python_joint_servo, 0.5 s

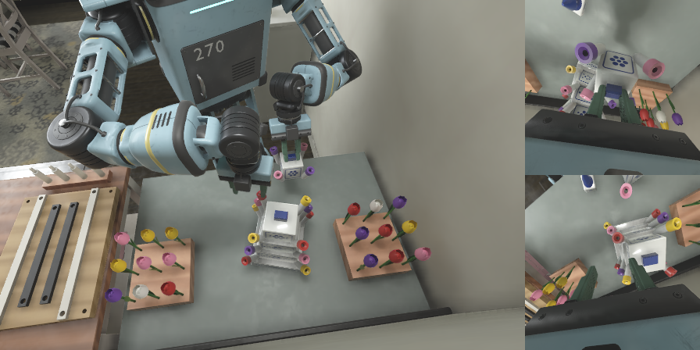R joints 91 32 -76 92 -98 98 -81, 496 -156 314, -1 1 -100, 65 76 0, 57. L joints 58 18 -63 115 34 -101 48, 419 27 228, 38 -13 -92, 41 91 4, 25. Torso joints 503. Base. Camera 772 -265 853, -47 25 -85, 52 86 -3
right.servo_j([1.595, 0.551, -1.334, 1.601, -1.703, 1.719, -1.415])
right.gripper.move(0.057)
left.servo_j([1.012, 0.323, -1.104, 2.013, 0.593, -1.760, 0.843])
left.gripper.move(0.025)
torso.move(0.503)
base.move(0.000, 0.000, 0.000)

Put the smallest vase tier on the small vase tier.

right.servo_j([1.523, 0.863, -1.298, 2.051, -1.652, 1.721, -1.275])
left.servo_j([1.245, 0.163, -1.010, 1.746, 0.708, -1.807, 0.703])
left.gripper.move(0.000)
